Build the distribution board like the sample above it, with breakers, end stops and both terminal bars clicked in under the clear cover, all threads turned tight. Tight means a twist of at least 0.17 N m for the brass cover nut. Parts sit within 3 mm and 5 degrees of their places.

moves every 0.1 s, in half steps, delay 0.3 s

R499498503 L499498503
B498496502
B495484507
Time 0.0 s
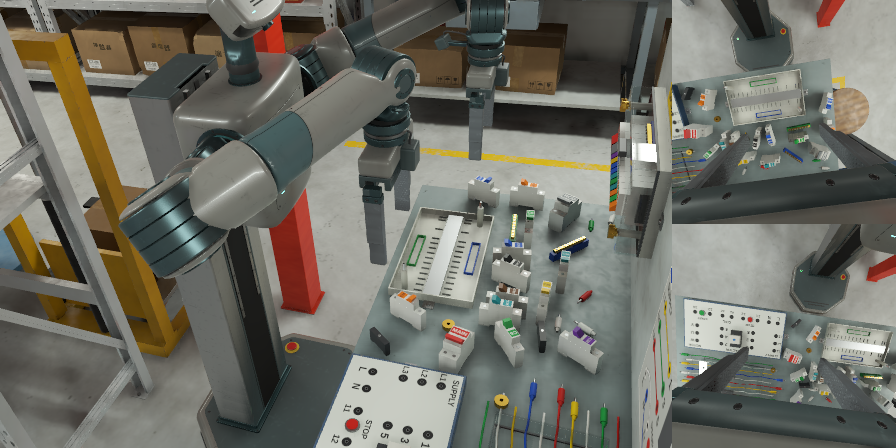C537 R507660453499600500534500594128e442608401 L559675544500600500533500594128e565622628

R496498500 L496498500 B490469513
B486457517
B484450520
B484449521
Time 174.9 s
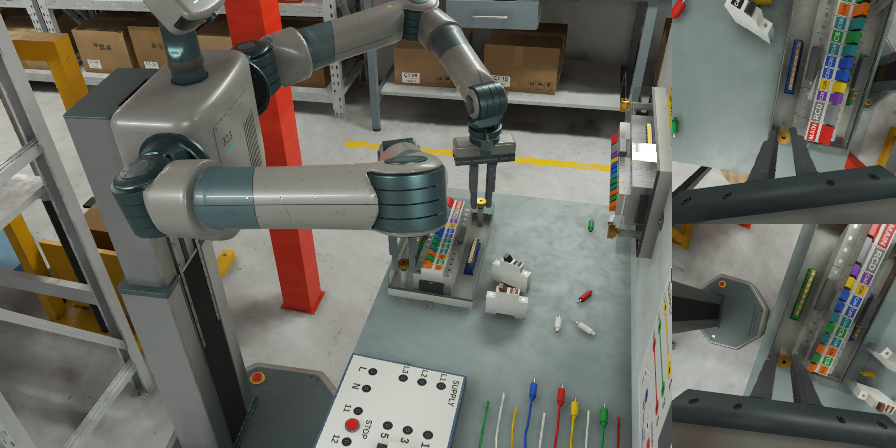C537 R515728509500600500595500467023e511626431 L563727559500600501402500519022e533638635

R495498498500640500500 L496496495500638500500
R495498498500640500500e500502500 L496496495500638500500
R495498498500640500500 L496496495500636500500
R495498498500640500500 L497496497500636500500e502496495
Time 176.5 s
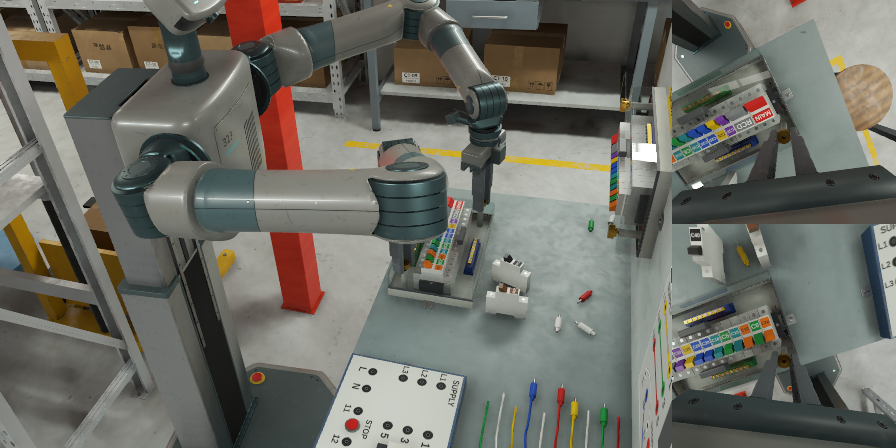C537 R515728509500600500427500432024e511628430 L563727558500600500559500581033e533638635

R499498498500492500500 L500498500500492500500
R497498499500454500500 L498498501499456498500
R497498499500410500500e500494500 L497498499499414498500
R497498499500378500500 L497498499500382500500
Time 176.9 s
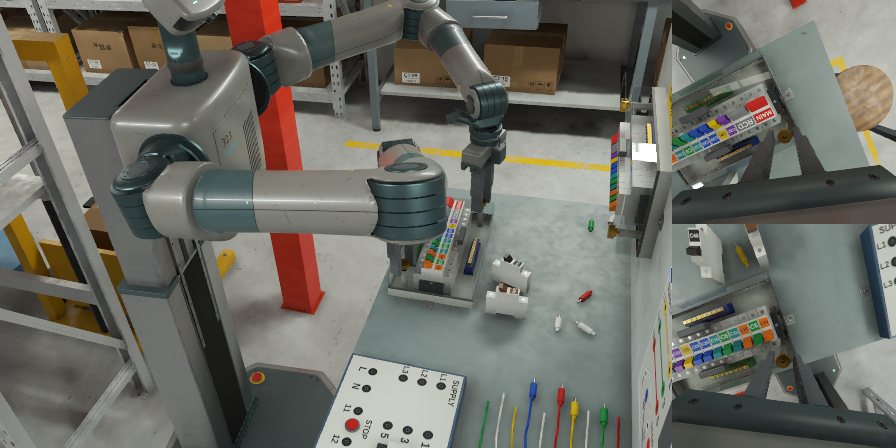C537 R515728509500600500428500431034e511628430 L563727558499600500558500581034e533638634

R497498499499366498500 L497496497500368500500e504498492
R497498499500362500500 L497498499500364500500
R497498499500360500500e500496500 L497496499500364500500
R497498499500360500500 L497498499500364500500
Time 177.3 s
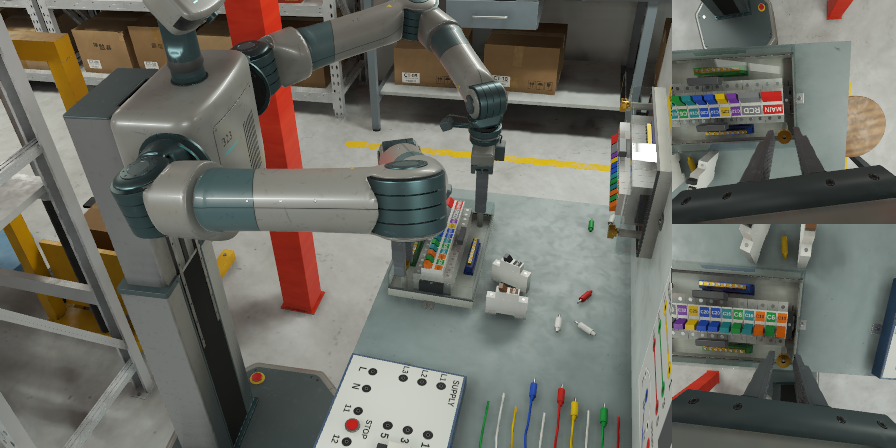C537 R515728509500600499479499402034e511627431 L563727558500600500504500600034e533638635

R497498499500360500500 L497498499500364500500
R497500499500360500500e500498500 L497500499500364500500
R497498499500360500500 L497498499500364500500
R497498499500360500500 L497496499500364500500e504500492
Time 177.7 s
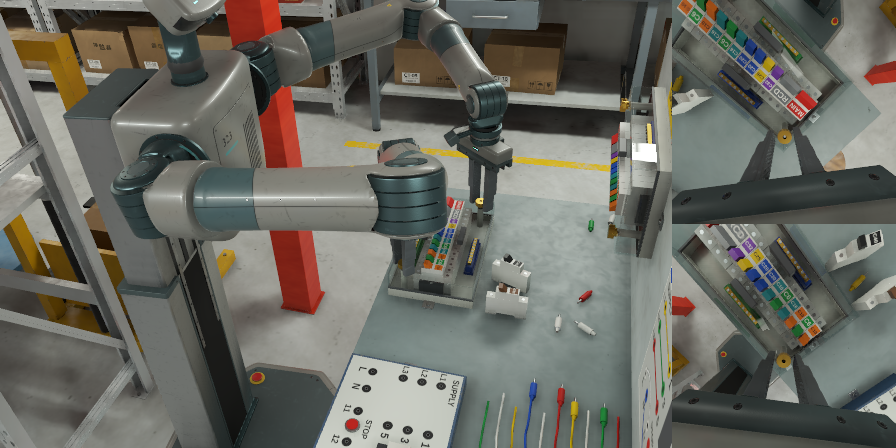C537 R515728509500600499557499418034e512627431 L563727558500600500431500572034e533638635

R497498499500362500500 L497496499500364500500
R497498499500362500500e500498500 L497496497500364500500
R497498499500360500500 L497498497500364500500
R497498499500360500500 L497498499500364500500
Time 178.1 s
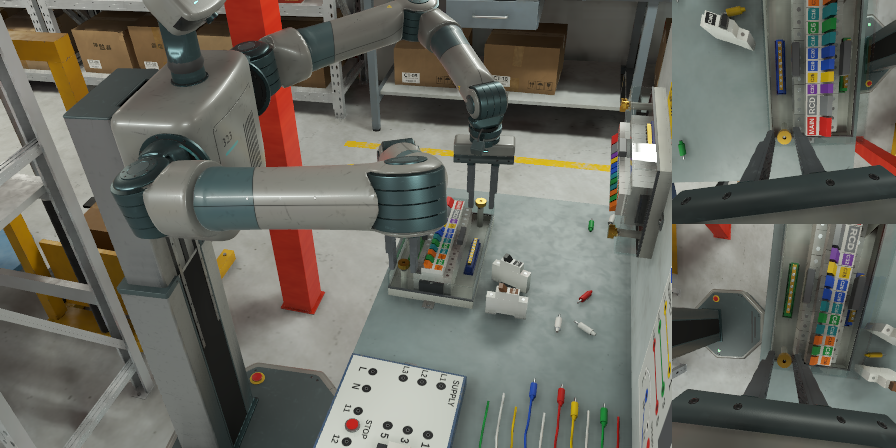C537 R515728509500600499599500486034e511626431 L564727558500600500400500501034e533638635

R497498499500360500500e500498500 L497498499502364499500e502502495
R497498499500360500500 L497498499502364499500
R497498499500360500500 L497498499500364500500
R497500499500360500500e501498502 L497498499500364500500e499502496
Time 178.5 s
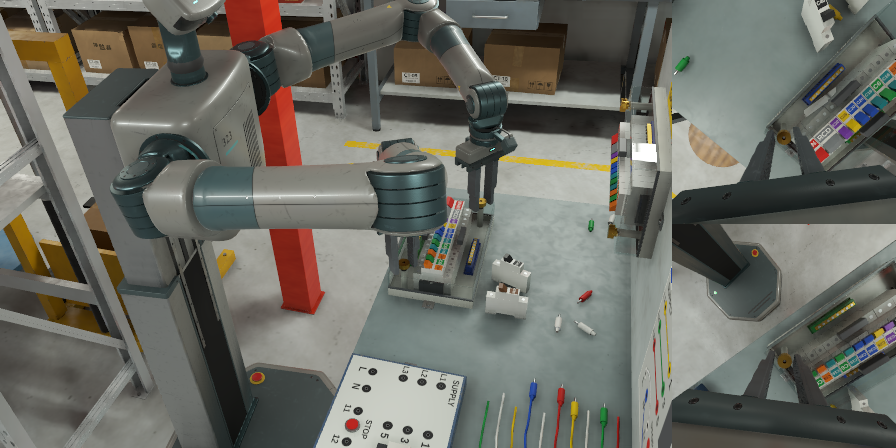C537 R515728509500600500578500562034e511626431 L563727558500600500429500429034e533639635

R497500499500362500500 L497498499500364500500
R497498499500362500500 L497498499500364500500
R497498499500360500500 L497498499502364499500
R497498499500360500500e501498502 L497498499502364499500e500502494
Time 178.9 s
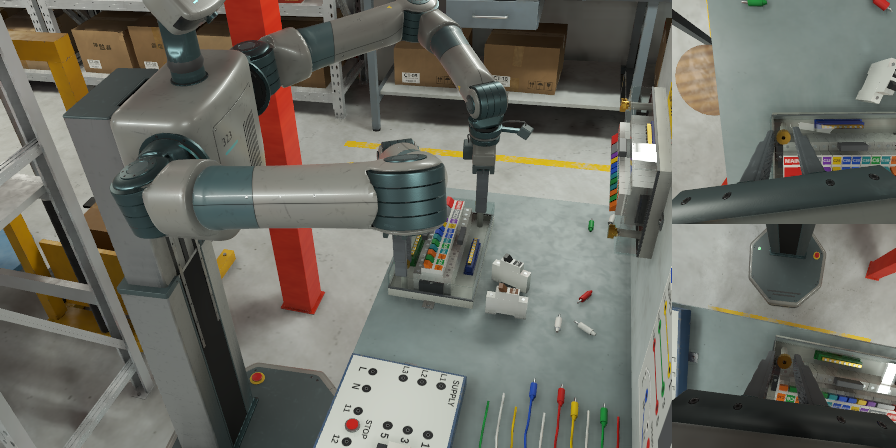C537 R515728509500600500508500600034e511625432 L564727558500600500501500400034e533639635

R497498499500360500500 L497496499502364499500
R497498499499360498500 L497496499500364500500
R497498499499368498500 L496498499500370500500e501502497
R497498499499406498500 L497498499500408500500
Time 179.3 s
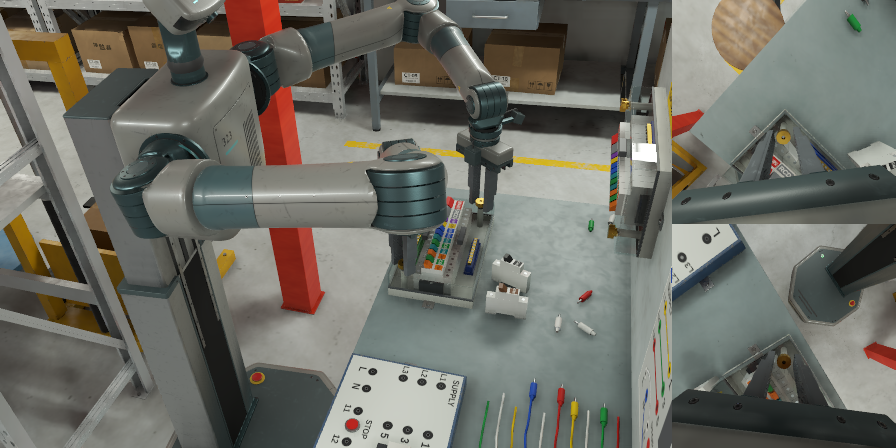C537 R515727509500600500433500574034e511625432 L564727558500600500572500431034e533639635

R497498499500450500500 L497498499500450500500
hold
R497500499500496500475 L497498499500494500475
hold
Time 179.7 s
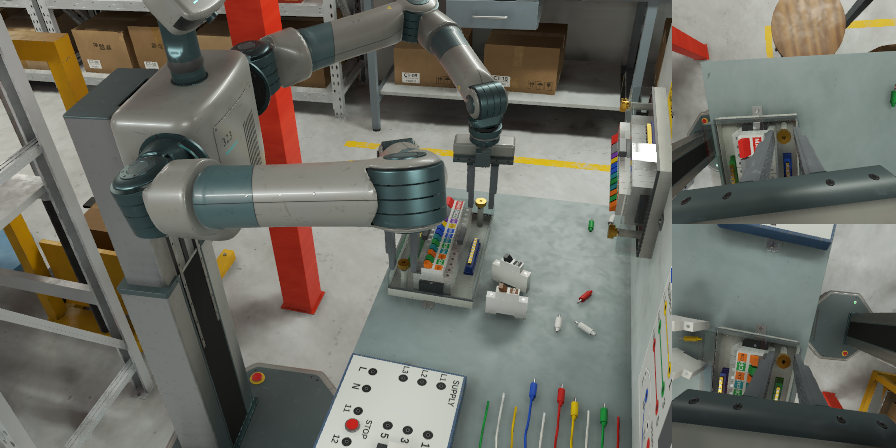C537 R515727509500600500403500523034e511625432 L563727558500600500598500482034e533639635

hold
hold
R497498499500506500500 L497498499500508500500
R497498499500544500500e500498500 L497498499500546500500
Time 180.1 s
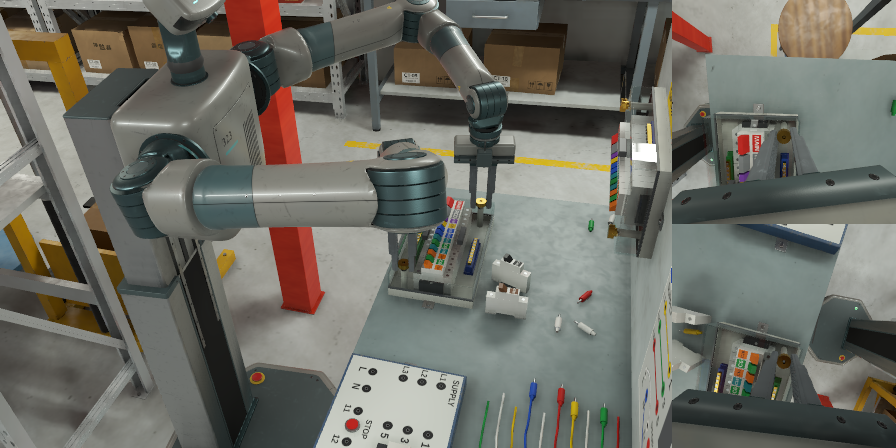C537 R515727509500600500402500521023e511625432 L563727558499600500599501485024e533639635

R497498499500588500500 L497498499500588500500
R497498499500622500500 L497498499500618500500
R497498499500634500500e500502500 L499498498499630498500e504498494
R497498499500638500500 L499498498499634498500
R497498499500638500500 L499496498500636500500
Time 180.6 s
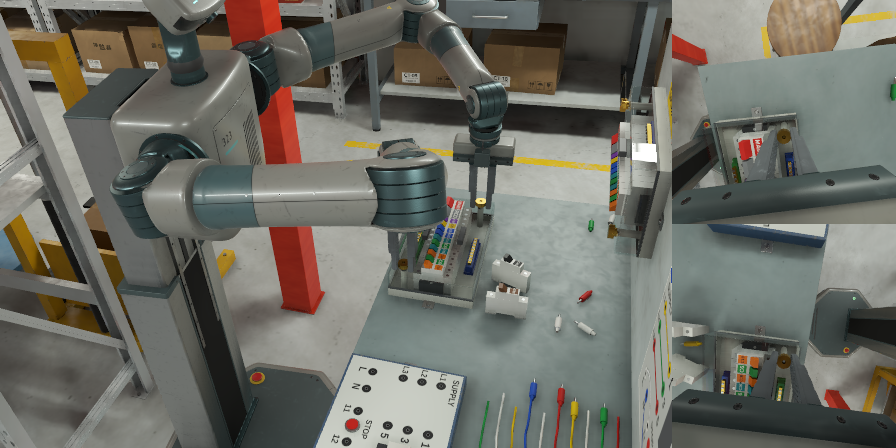C537 R515727509500600500413500550023e511625432 L563727558499600500590501456024e533640635

R497498499500640500500e500502500 L499496498500636500500
R497498499500640500500 L499496498500638500500e502500495
R497498497500640500500 L499496498500638500500
R497498497500640500500 L499496496498636501500e502494495
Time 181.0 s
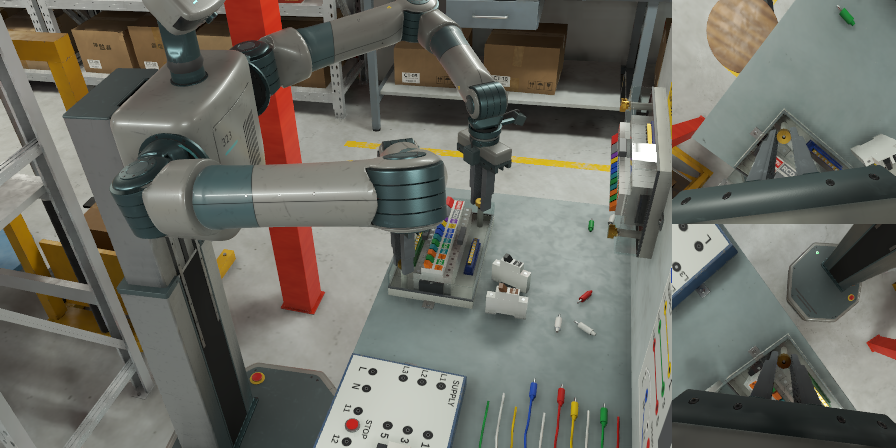C537 R515727509500600500475500597023e511625432 L563727558499600500532501405024e533639635

R497498497500640500500 L499496496498636501500
R497498497500640500500 L499496496498636501500
R497498497500640500500e501504497 L499496496497638499500
R497498497500640500500 L499496496498638501500
